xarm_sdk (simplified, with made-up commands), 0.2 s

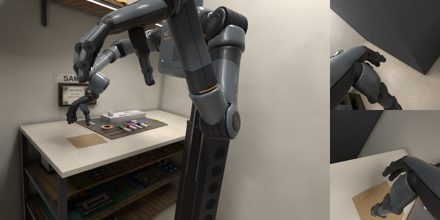R 449 -261 122, -5 2 -100, 78 -63 -5, 73, tips 17 2 124, 28 91 125, 6 91 125, -17 92 121. L 420 359 384, 0 0 -100, -100 0 0, 96, tips 17 13 122, 29 -106 123, 6 -107 125, -18 -107 121. Base. Camera 502 704 402, -46 -87 -20, -89 44 11
right.set_servo_cartesian([449.1, -260.8, 122.3, -177.1, 1.0, 51.2])
right.set_gripper_position(645)
right.move_thumb(17.0, 2.1, 124.0)
right.move_index(27.6, 91.4, 125.1)
right.move_middle(5.6, 91.4, 124.6)
right.move_ring(-16.6, 91.9, 121.1)
left.set_servo_cartesian([420.5, 359.3, 383.8, -179.8, -0.1, -89.8])
left.set_gripper_position(850)
left.move_thumb(16.9, 12.7, 121.9)
left.move_index(29.1, -106.0, 123.5)
left.move_middle(5.6, -106.9, 124.6)
left.move_ring(-18.0, -107.0, 121.0)
base.move(0.0, 0.0, 0.0)

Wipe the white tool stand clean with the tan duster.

right.set_servo_cartesian([423.5, -303.6, 106.2, -178.6, 0.7, 45.7])
right.move_thumb(17.1, 1.8, 124.0)
right.move_index(27.6, 91.8, 125.0)
right.move_middle(5.6, 91.0, 124.6)
right.move_ring(-16.9, 91.7, 121.1)
left.set_servo_cartesian([421.0, 358.2, 384.1, -179.7, -0.2, -89.9])
left.move_thumb(16.8, 12.6, 122.0)
left.move_index(29.1, -105.9, 123.5)
